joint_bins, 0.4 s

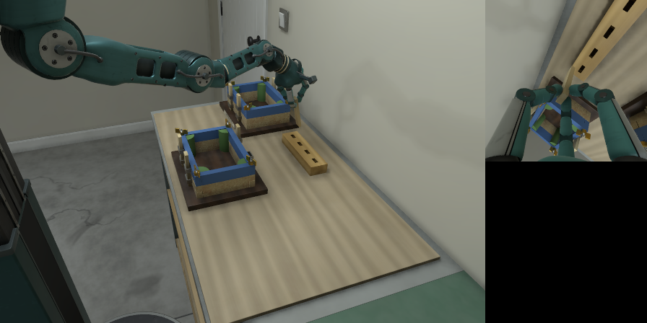R joints -29 60 33 -30 -39 -133, 728 318 189, 33 18 -93, -94 3 -33, 12, tips 0 -16 152, 12 7 151, -12 7 151. Torso joints 753. Base. Camera 202 -697 709, 26 79 -56, 95 -32 -2

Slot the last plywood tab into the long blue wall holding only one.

128 127 129 128 128 128 1 128 129 127 128 127 127 127 128 127 156 128 128 128
